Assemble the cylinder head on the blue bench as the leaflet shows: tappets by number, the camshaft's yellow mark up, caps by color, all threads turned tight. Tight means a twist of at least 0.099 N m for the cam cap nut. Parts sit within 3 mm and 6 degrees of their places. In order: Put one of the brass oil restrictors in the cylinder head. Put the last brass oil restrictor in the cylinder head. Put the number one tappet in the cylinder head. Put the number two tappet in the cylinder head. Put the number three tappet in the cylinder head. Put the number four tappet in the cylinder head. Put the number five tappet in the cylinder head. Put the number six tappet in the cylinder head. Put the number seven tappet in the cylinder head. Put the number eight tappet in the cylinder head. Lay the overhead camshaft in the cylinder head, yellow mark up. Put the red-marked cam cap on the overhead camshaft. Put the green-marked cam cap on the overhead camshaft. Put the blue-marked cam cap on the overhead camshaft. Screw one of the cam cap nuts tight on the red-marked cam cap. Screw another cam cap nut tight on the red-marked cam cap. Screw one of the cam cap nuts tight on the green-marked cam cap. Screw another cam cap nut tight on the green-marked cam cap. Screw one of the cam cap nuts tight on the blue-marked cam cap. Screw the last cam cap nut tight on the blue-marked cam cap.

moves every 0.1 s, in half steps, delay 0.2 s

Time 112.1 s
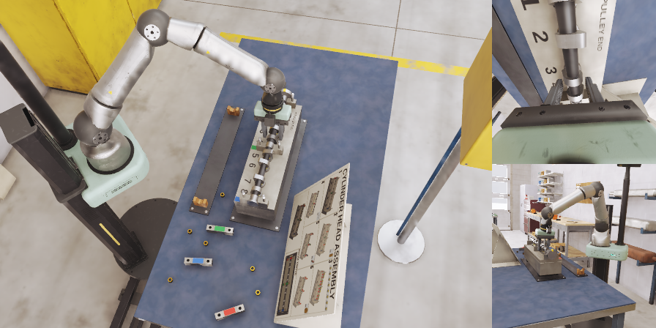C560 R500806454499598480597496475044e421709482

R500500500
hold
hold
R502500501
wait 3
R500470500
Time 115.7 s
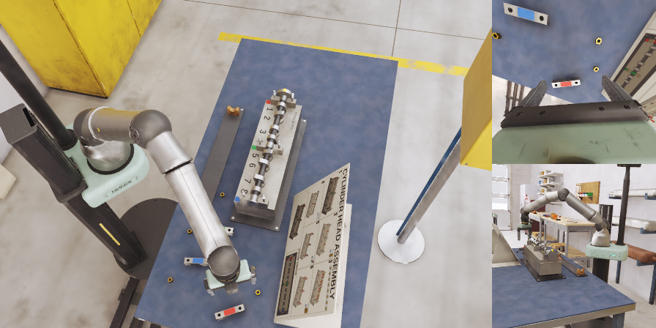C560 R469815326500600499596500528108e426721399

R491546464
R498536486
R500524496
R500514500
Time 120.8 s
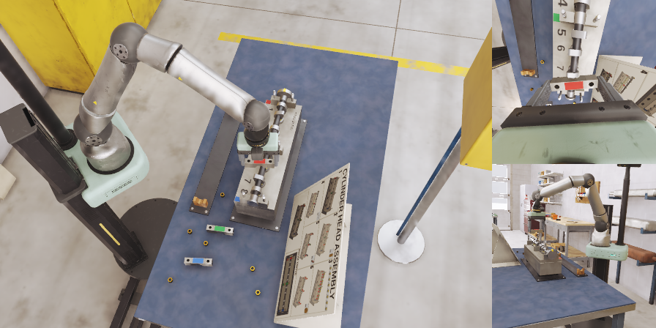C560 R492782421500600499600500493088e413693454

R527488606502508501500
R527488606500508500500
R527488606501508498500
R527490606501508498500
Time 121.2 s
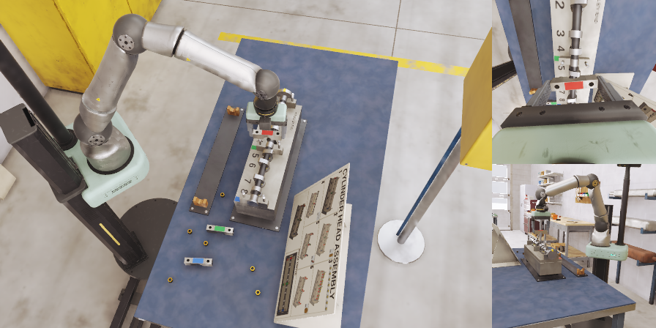C560 R498780445500600499599500487088e413695463

R527490606500508500500
R527490606500508500500
R528492604500508500500
R525500601500508500500
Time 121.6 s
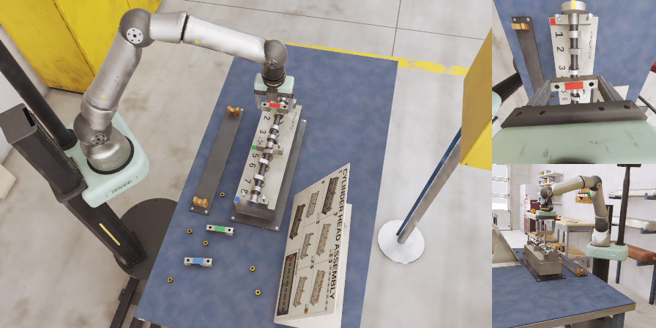C560 R504777468500600499598500480088e415699472

R524510594501508498500
R518526569
R510538543502502501500
R506536520
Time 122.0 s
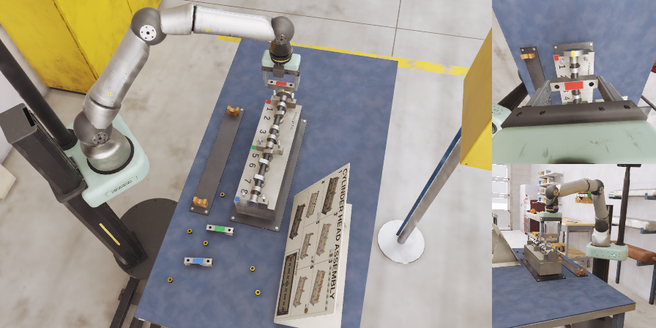C560 R509780488500600499597499475088e420706480

R502526505
R498512499
hold
hold
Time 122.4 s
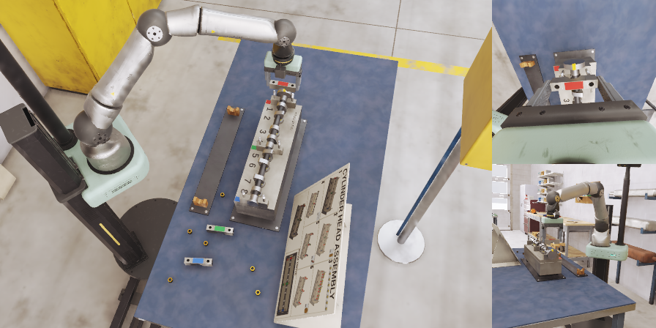C560 R509786491500600500597500475088e421709482

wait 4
R503508499
R505516498
R504518500
R502516501
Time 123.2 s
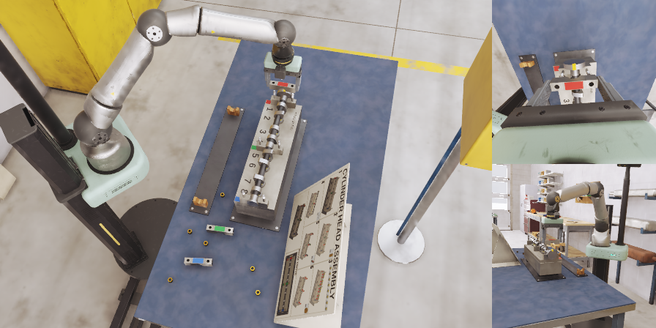C560 R510787490500600500597500475088e422710482

R500512500
R498512499
R498520499
R500528500
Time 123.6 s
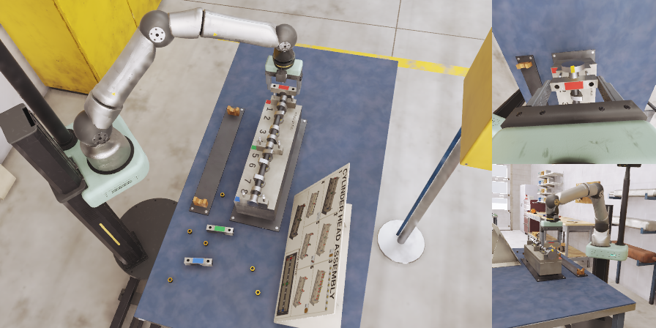C560 R510790490500600500597500475088e423710483

R500532500
R500530500
R500526500
R500518500
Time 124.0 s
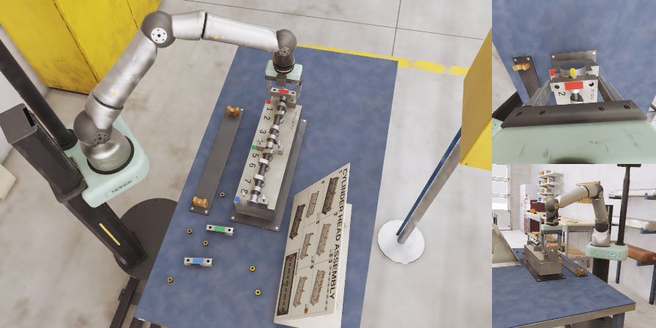C560 R510797490500600500597500475088e424712483

R500508500
hold
hold
R500502500500500500511
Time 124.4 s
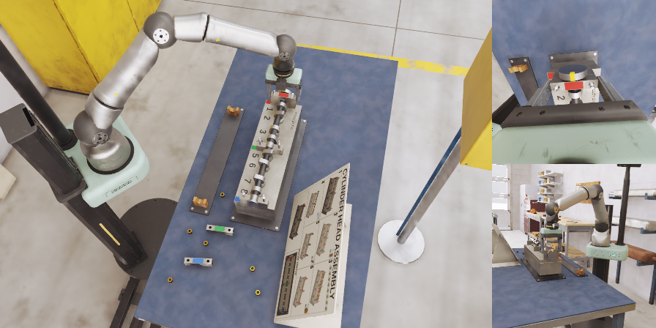C560 R510800490500600500597500475088e424713484

hold
hold
hold
hold
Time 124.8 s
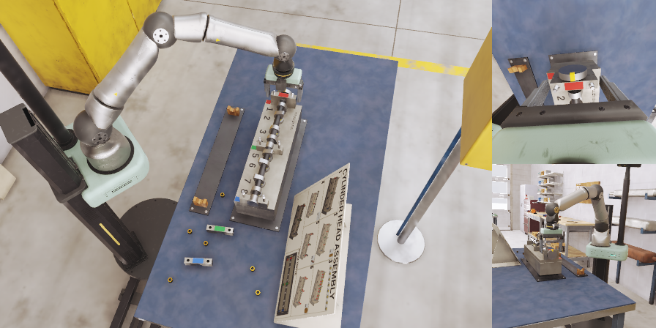C560 R510800490500600500597500475099e424713484

hold
R500478500
R499458497
R491460482
R480478464500498500500
R468486438
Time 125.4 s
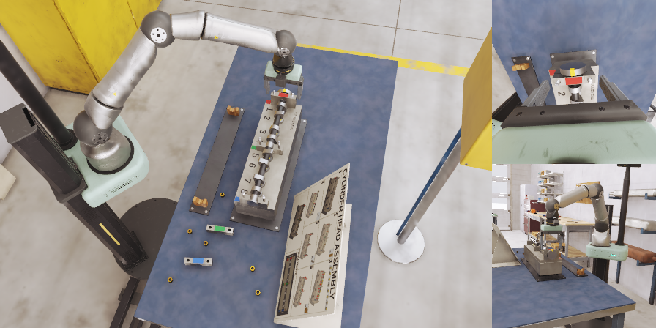C560 R509793489500600500597500475099e422710482

R458490416500498500509
R454492407
R454494407499498502500
R452494406499496502500
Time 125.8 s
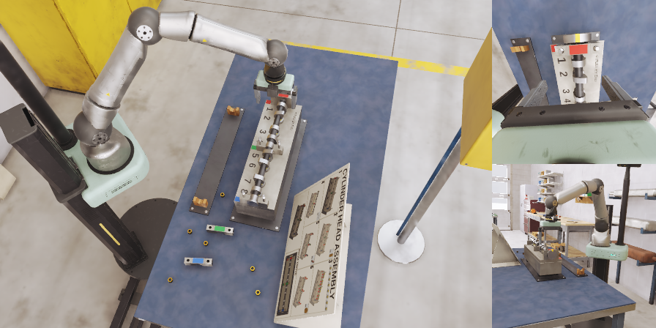C560 R501791472501600500597499476108e416700475

R452494406
R452492406500498500500
R454492407
R454494407499498502500
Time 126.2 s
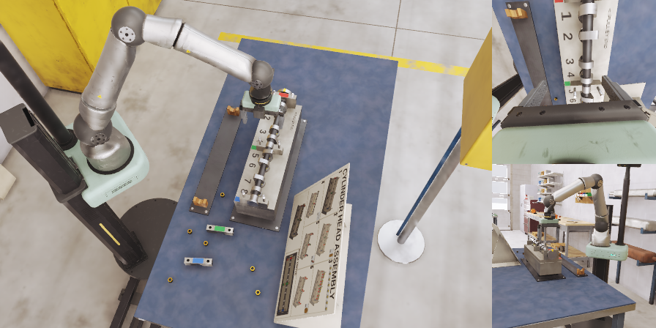C560 R490790451500600500598500479108e409693466

R454494407
R454494407500498500500
R451492408500496500500
R451492408
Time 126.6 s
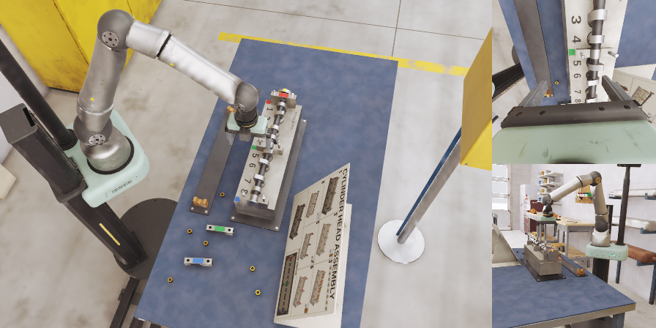C560 R480788430500600500598500480108e404688457

R454494407
R454494407500498500500
R452496406
R454504407498498499500
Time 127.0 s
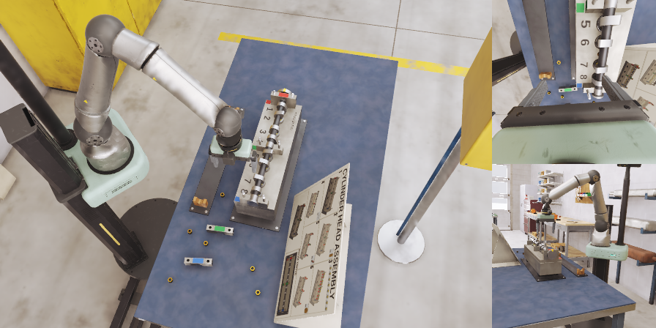C560 R469787409500600500598500482108e400685449

R457516410499496502500
R459538420
R467562431
R478582454498500499500
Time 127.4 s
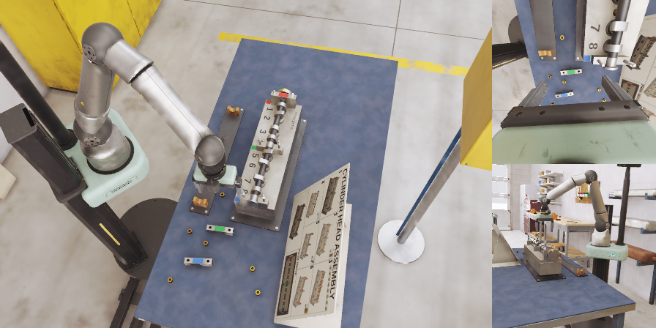C560 R459791390500600500599500484108e402686442

R489596477
R495598493
R498592499
R500576500
